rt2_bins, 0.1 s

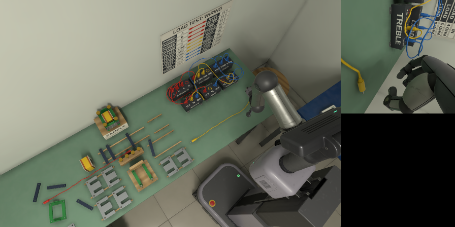R 375 -387 71, -11 -71 -69, 99 -17 2, 11, tips 15 23 91, 14 56 91, 5 36 62, -8 34 56. Base. Camera 223 450 1329, 29 -28 -92, -68 -73 1

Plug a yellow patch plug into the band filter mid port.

0 127 129 125 128 128 127 221 128 128 128 128 128 128 128 128 128 128 128 128 128 128 128
